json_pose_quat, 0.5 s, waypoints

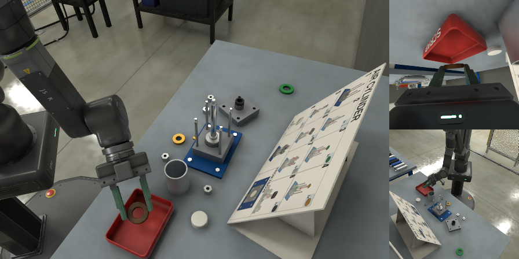R 413 -312 74, 9 -75 -65, 99 11 0, 48. Base. Camera 501 -616 660, 12 64 -76, 97 -23 -4
{"arm": {"position": [0.413, -0.312, 0.074], "rotation": [0.310, 0.605, 0.679, -0.277], "gripper": 0.048}, "base": [0.000, 0.000, 0.000]}

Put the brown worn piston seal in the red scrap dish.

{"arm": {"position": [0.410, -0.315, 0.072], "gripper": 0.037}}
